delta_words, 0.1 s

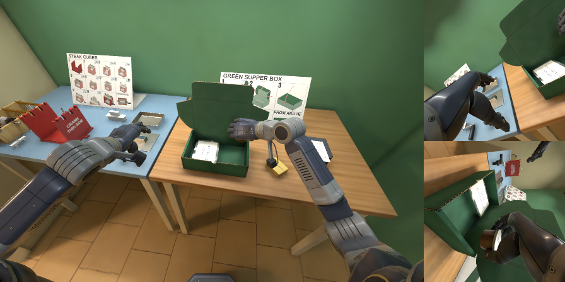R 123 465 498, 10 71 70, -99 1 14, 47, tips 16 14 124, 21 76 125, 4 77 125, -13 74 122, -28 72 109. L -232 408 380, 4 93 37, -8 38 -92, 96, tips 15 13 123, 21 -106 124, 4 -107 125, -12 -107 121, -28 -104 102. Base. Head 0 45. Camera 1459, 0 71 71, 100 0 0

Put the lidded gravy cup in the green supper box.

R left 24 up 1 away 13 ccw 2 close 15t500513498i500492499m500494499r500499500l500500500 L right 0t500500500i500500500m500500500r500500500l500500500
